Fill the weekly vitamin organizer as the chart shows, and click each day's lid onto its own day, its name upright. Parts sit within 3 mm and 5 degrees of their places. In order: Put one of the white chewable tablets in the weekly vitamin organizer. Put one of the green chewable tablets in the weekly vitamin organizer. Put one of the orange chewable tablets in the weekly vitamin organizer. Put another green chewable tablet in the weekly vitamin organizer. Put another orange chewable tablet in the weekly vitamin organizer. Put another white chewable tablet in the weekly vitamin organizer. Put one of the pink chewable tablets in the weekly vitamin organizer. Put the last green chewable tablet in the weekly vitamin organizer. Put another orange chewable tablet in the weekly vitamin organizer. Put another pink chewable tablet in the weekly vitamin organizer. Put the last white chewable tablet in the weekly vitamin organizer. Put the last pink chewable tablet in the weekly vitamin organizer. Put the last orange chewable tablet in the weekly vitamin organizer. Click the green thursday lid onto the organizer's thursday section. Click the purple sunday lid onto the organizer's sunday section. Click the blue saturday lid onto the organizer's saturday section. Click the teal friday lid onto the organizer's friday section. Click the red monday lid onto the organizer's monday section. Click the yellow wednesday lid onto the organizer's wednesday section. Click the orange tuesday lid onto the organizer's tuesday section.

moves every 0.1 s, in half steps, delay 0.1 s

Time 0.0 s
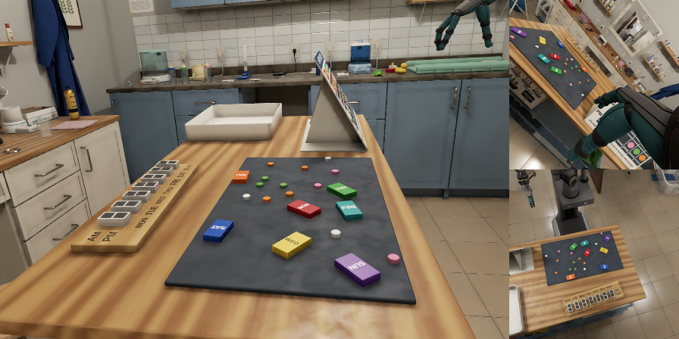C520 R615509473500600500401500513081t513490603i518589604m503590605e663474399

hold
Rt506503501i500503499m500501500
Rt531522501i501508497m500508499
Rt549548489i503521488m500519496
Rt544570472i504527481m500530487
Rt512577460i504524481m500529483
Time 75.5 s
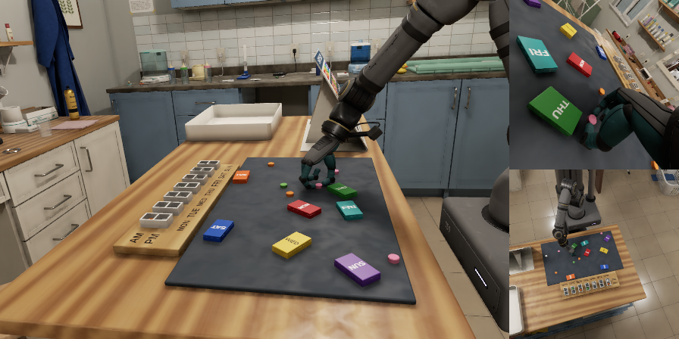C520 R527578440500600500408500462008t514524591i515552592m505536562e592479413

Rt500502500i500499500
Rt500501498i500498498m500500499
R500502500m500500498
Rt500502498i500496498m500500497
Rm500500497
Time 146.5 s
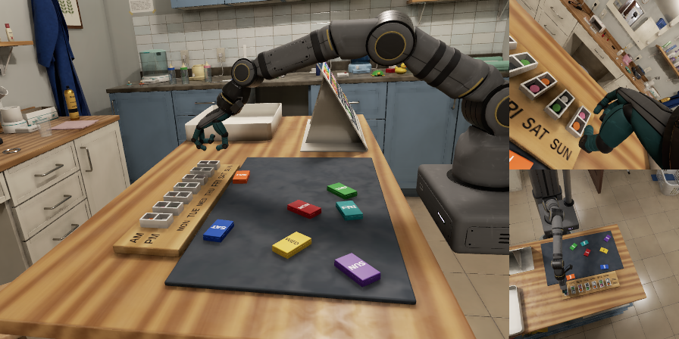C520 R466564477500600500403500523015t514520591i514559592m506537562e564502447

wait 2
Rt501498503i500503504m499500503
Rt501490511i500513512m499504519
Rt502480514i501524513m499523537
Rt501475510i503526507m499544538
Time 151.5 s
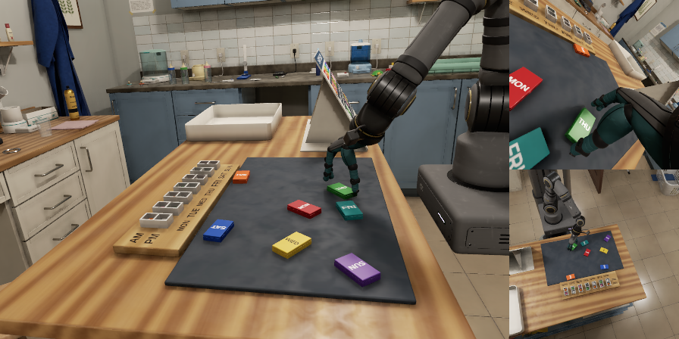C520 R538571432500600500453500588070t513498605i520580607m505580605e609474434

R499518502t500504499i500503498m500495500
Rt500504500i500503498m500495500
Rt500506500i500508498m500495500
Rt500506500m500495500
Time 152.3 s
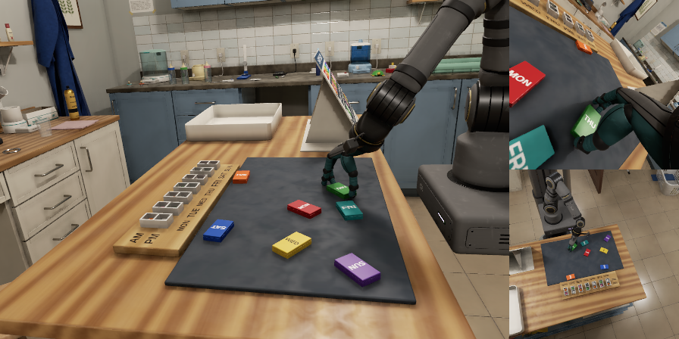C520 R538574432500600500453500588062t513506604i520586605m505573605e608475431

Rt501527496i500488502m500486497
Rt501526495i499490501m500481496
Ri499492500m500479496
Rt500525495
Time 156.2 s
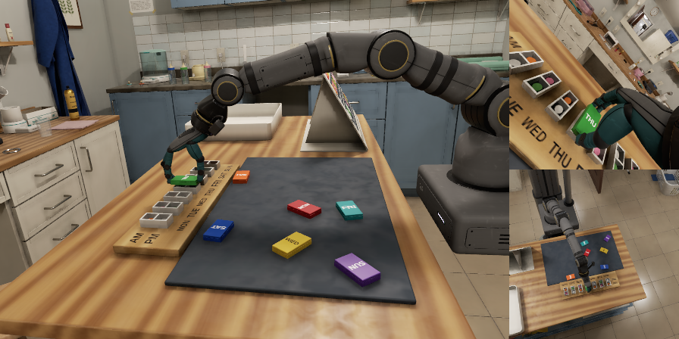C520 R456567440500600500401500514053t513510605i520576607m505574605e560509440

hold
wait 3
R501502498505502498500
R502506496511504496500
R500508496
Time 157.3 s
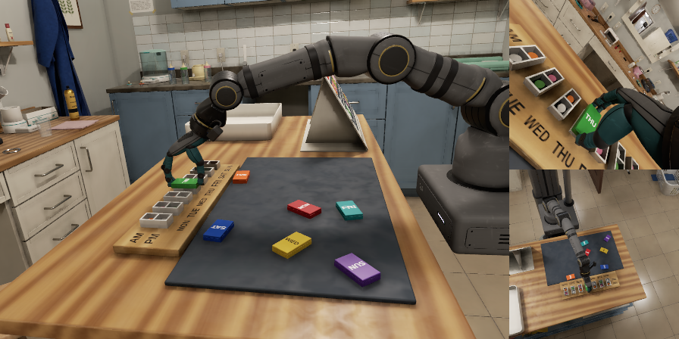C520 R456569439502600505401501516053t513510605i520576607m505574605e559511438

R502512501
R500514500
R502516501
hold
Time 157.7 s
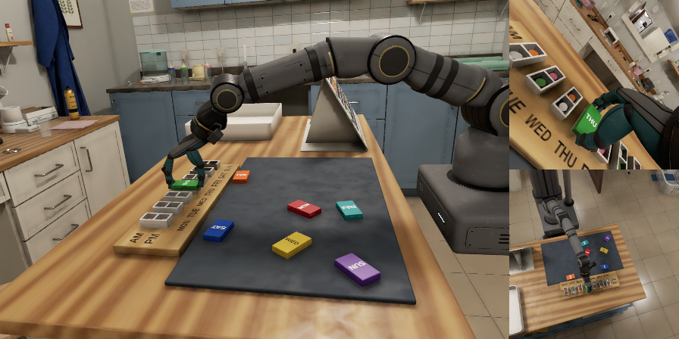C520 R456570439501600505401500516053t512510605i520575607m505574605e559511438

hold
R499504502
R502496501
R502492501
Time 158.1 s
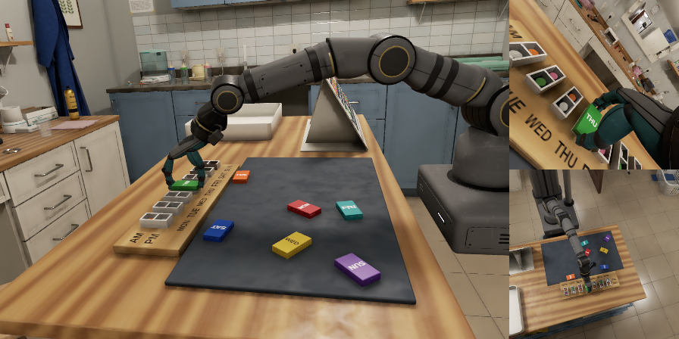C520 R456570439501600505401500516053t512510605i520576607m505574605e559511438

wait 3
Rt501520497i500495501m500484498
Rt500507499i500498500m500494499
Rt500499500i500501500m500501500
Rt500499500i500501500m500501500
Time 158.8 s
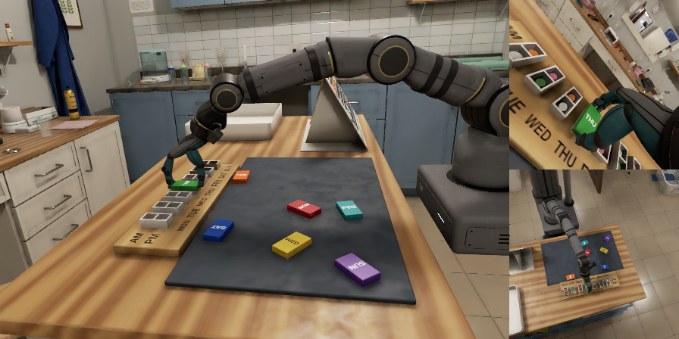C520 R456570439502600505401501516054t512510604i520576607m505575605e559511438

Rt500498500i500502500m500501500
Rt500498500m500502500
Rt500497500i500502500m500502500
Rm500502500
Rt500497500m500501500
Rt500495500i500502499m500498500
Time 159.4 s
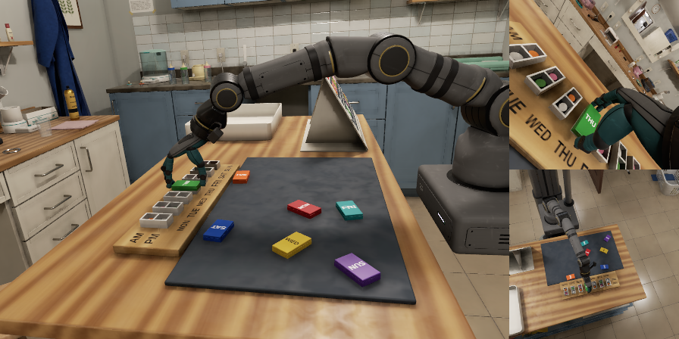C520 R456569439502600505401501516062t512505605i520580607m505579605e560511438

hold
Ri500501499
Ri500499499m501499500
R502496501t501495500i500503500m501505500
R506478496t501494500i500504500m501508500
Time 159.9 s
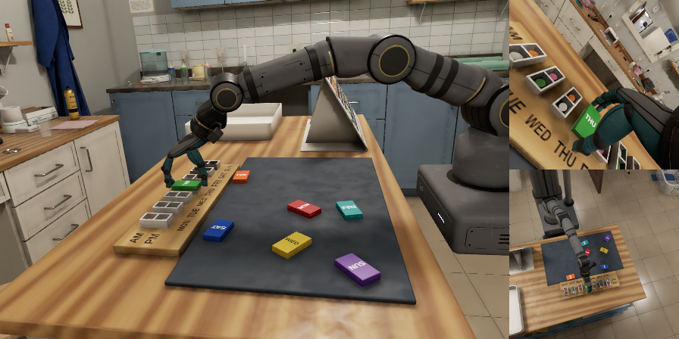C520 R456569439502600505401501516065t512501605i520580606m505578605e559511438

R512460488500496500500i500502500m500507500
R533454467500480500500m500503500
R554462446498458499500t500499500
R573474428497440501500m500499500
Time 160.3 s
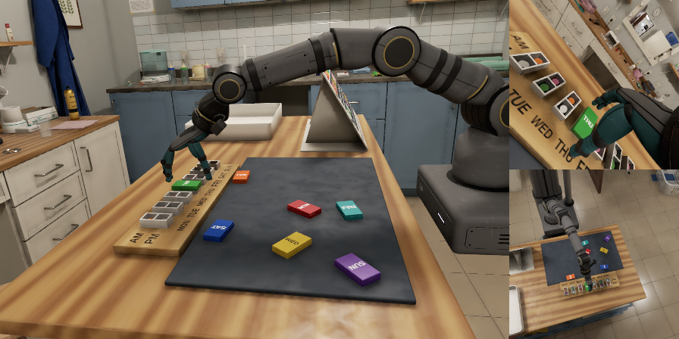C520 R459565437501600505401501512076t513495605i520583606m506585606e561507438

R582486417497428501500
R587492412497424501500
R590496409498422499500
R590498409498420499500
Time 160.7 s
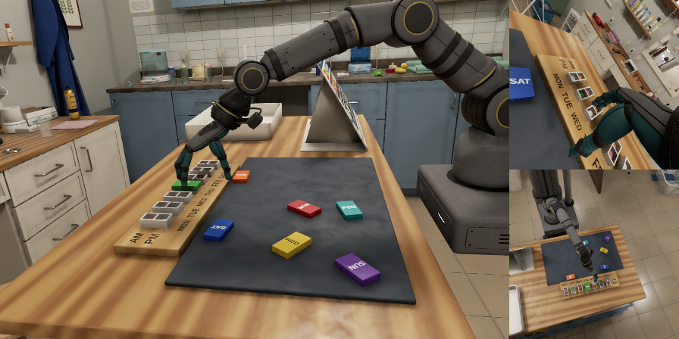C520 R471562424499600504403500476076t513495605i520583606m506584606e570495441

R590498409498420499500
R588498410498420499500
R588498410497420497500
R588496410497420497500
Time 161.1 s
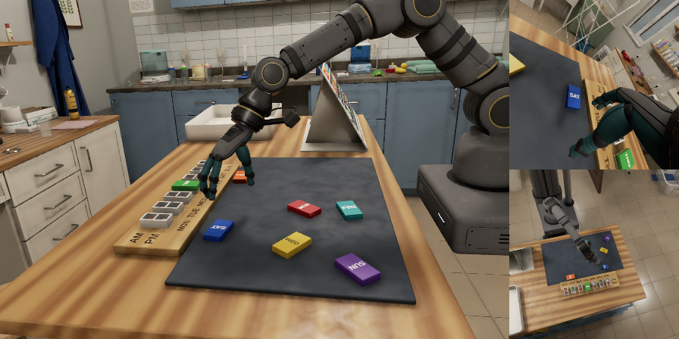C520 R484562410498600504421500439076t513495605i520583606m506584606e575490448

R588496410497418497500
R588498410496420498500
R588498410496420498500
R588498410496420498500
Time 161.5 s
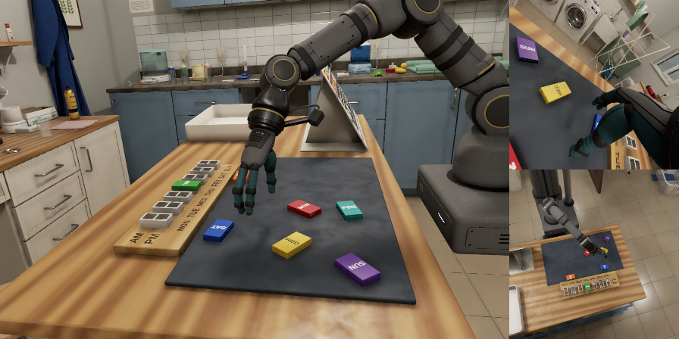C520 R497562396498600502453501412076t513495605i520583606m506584606e575490451

R588498410497420497500
R588498410499420497500
R587498412499420497500
R587500412499420497500
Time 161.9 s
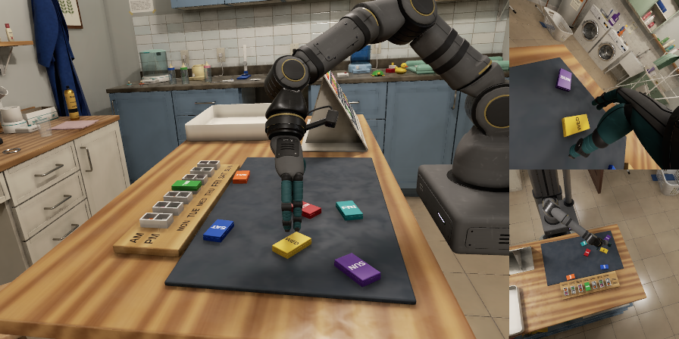C520 R511562382498600501494501400076t513495605i520583606m506584606e573492451

R587502412499422497500
R582512419499426497500
R574520426499436497500
R556534445499456497500
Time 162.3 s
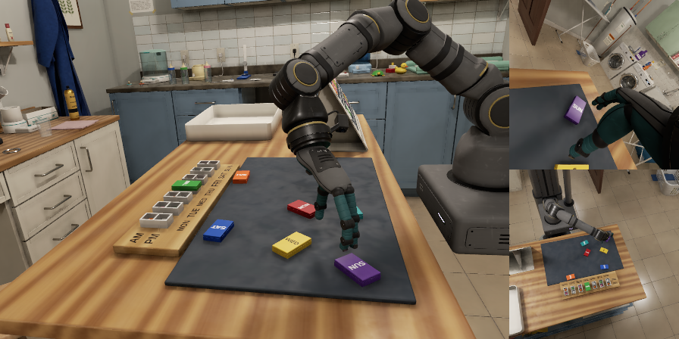C520 R524563369499600500534500406076t513495605i520583606m506584606e568497446

R539542463501474498500
R522534481
hold
hold
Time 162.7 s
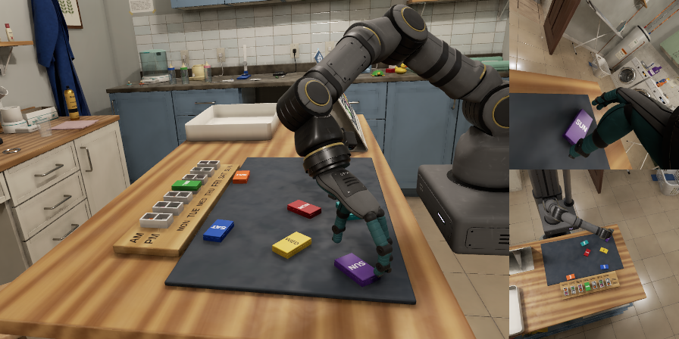C520 R530569363500600500548500412076t513495605i520583606m506584606e565501441

hold
hold
hold
R498510504t500505500i500497500m500496500
R497522505498498499500
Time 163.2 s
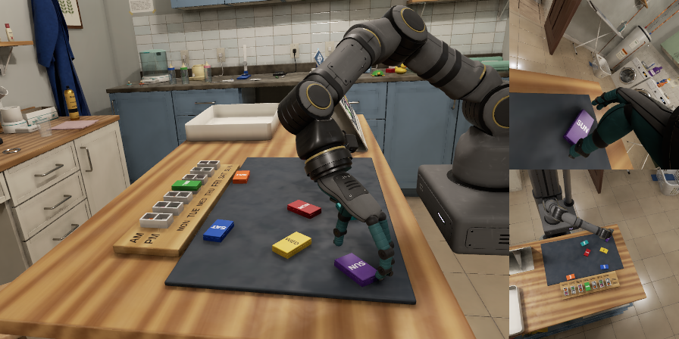C520 R530569363500600500548500412076t513495605i520583606m506584606e565501441

R497528505i500497500m500496500
R497526505t500504500i500497500m500496500
R498518504500498500500t500504500m500496500
Rt500505500i500498500m500496500
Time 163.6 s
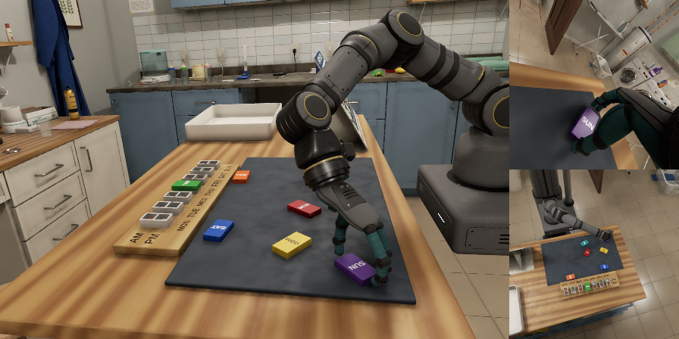C520 R530573363500600500549500413065t513501605i520579606m505579606e563503441

Rt500504500i500498500m500495500
Rt500504500i500498500m500495500
Rt500504500i500498500m500495500
Rt500501500i500498500m500500499
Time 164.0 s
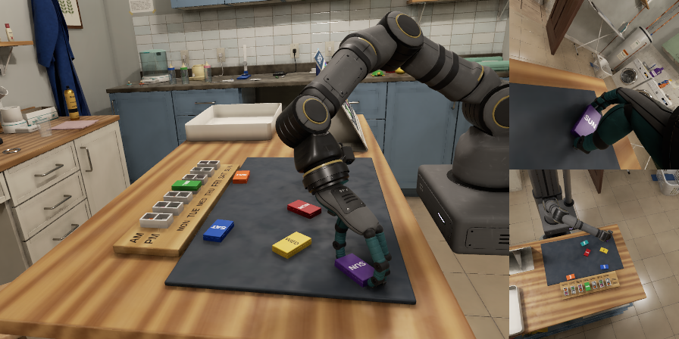C520 R530574363500600500549500413058t513505605i520576606m505574606e563504441

Rt500499500i500498500
Ri500498500
Ri500497499
hold
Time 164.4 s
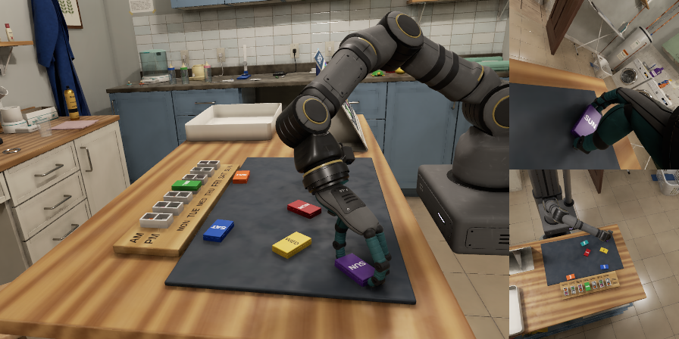C520 R530574363500600500549500413058t513504605i520574606m505574605e563504441

Ri500501500m500500501
Rt500511500i500498500m500495500
Rt501521498i500492500m500490499
Rt501529495i499486499m500486497
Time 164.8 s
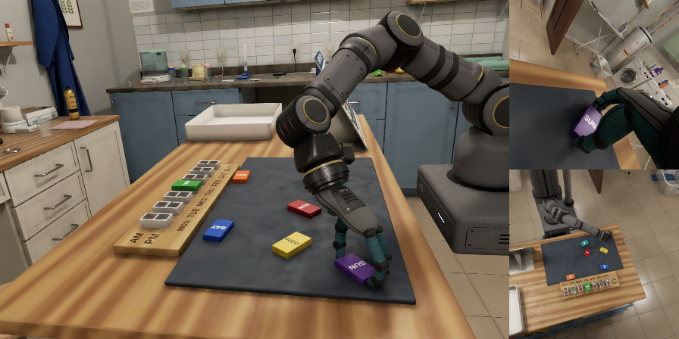C520 R530574363500600500549500413055t513506605i520574605m505573605e563504441

hold
Rt501528495i499484499m499484497
R501494503t502527495
R500474504
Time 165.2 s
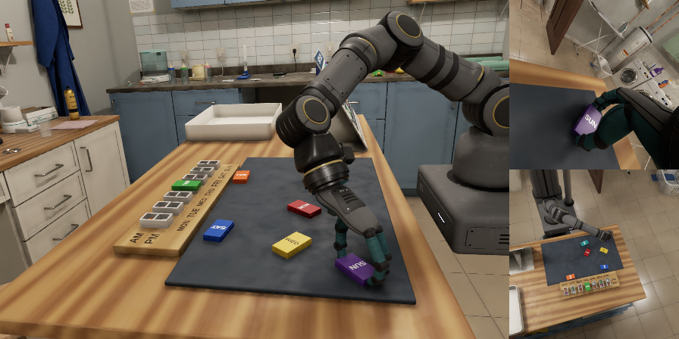C520 R530574363500600500549500413052t513508605i520573605m505573605e563504441

R494450513500502500500
R476434542500516500500
R457430575500534500500
R438448606500554500500
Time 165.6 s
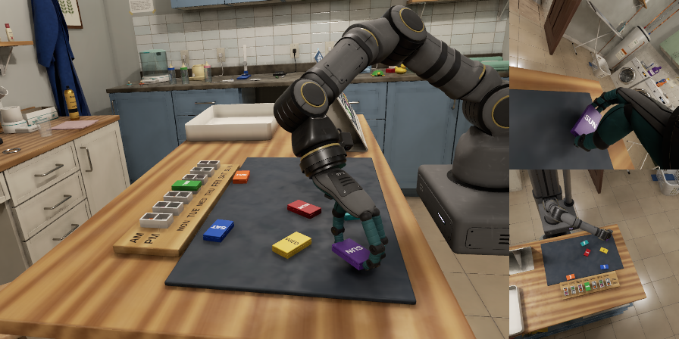C520 R528568366500600500546500411052t513507605i520572605m505572605e565501442

R430468624500568500500
R423486634500576500500
R421494638500580500500
R420498639500580500500
